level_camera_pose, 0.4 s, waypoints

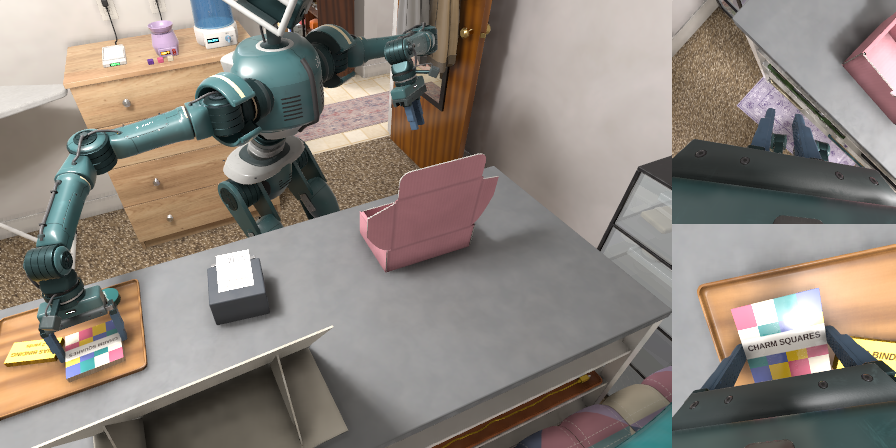R -534 782 523, 9 98 -20, -90 -1 -43, 108. L 216 644 1160, 30 93 -22, -60 0 -80, 26. Base. Camera 805, -2 66 75, 100 3 0
R367696381509598480410499457108 L554661540530593478440500420026 B500500500

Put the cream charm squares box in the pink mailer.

R367686381509598480410499457099
